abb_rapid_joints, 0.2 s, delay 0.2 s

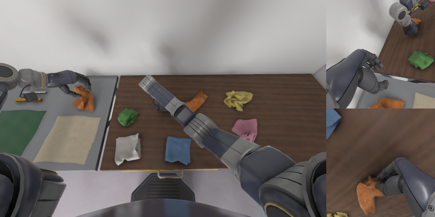R joints -23 51 -27 36 -3 -99 -58, 518 -73 834, 10 -90 -43, -5 42 -90, 0, tips 14 38 124, 22 51 126, 4 50 126, -12 46 122, -28 49 109. L joints 81 71 -81 79 113 -67 -63, 496 365 1000, 15 -19 -97, -61 76 -24, 36, tips 15 -21 124, 21 -72 125, 4 -72 125, -12 -72 122, -28 -74 109. Torso joints 623. Base. Head 0 57. Camera 103 2 1471, 54 0 -84, 0 -100 0
T_ROB_R: MoveAbsJ [-23.4,50.6,-27.3,36.3,-2.5,-98.9,-57.7], vmax, fine, tool0;
T_ROB_R: g_MoveTo 0.0;
T_ROB_R: Set_thumb [14.4,38.0,124.4];
T_ROB_R: Set_index [22.0,50.8,125.8];
T_ROB_R: Set_middle [3.9,50.2,125.8];
T_ROB_R: Set_ring [-12.2,46.5,122.0];
T_ROB_R: Set_little [-27.8,48.9,109.3];
T_ROB_L: MoveAbsJ [81.0,71.1,-80.8,79.1,113.3,-67.3,-62.7], vmax, fine, tool0;
T_ROB_L: g_MoveTo 35.7;
T_ROB_L: Set_thumb [15.0,-21.5,124.3];
T_ROB_L: Set_index [20.7,-72.0,125.2];
T_ROB_L: Set_middle [4.1,-72.4,125.4];
T_ROB_L: Set_ring [-12.2,-72.4,121.6];
T_ROB_L: Set_little [-27.5,-74.4,109.0];
Set_torso [623.3];
Set_base [0.0,0.0,0.0];
Set_head [-0.1,57.4];

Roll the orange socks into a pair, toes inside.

T_ROB_R: MoveAbsJ [-23.2,50.2,-26.8,37.2,-1.9,-98.6,-57.8], vmax, fine, tool0;
T_ROB_R: Set_thumb [21.0,78.0,102.4];
T_ROB_R: Set_index [17.9,25.8,112.5];
T_ROB_R: Set_middle [5.0,38.2,119.1];
T_ROB_R: Set_ring [-12.2,46.4,122.0];
T_ROB_R: Set_little [-27.7,48.9,109.3];
T_ROB_L: g_MoveTo 35.6;
T_ROB_L: Set_thumb [15.1,-21.4,124.3];
T_ROB_L: Set_index [21.4,-71.2,124.5];
T_ROB_L: Set_middle [4.0,-71.7,124.8];
T_ROB_L: Set_ring [-12.3,-72.8,121.6];
T_ROB_L: Set_little [-27.5,-74.2,108.9];
